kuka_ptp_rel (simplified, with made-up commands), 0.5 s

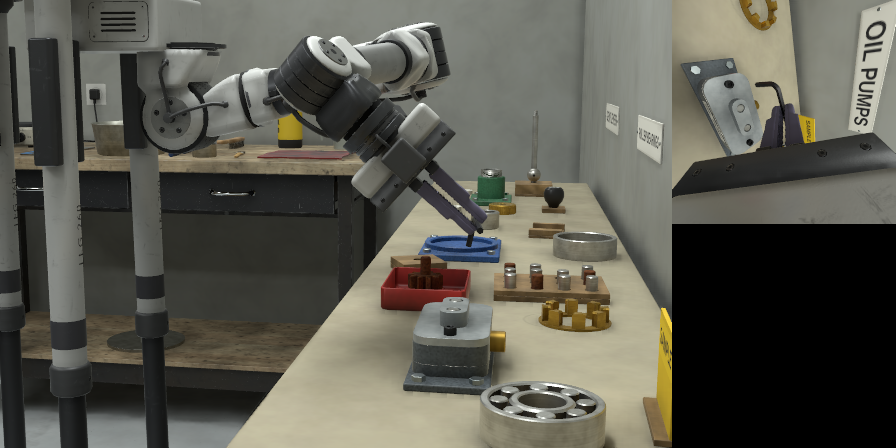R joints 1 103 91 105 -57 -103 -19, 689 -381 1014, 74 7 -67, 66 8 75, 5. Torso joints 620. Base. Camera 738 -1409 1167, -18 97 -16, 98 19 0

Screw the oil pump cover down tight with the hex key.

PTP_REL {A1 0.62, A2 -2.87, A3 3.17, A4 0.34, A5 2.50, A6 1.02, A7 -2.80}
GRIP(0.0)
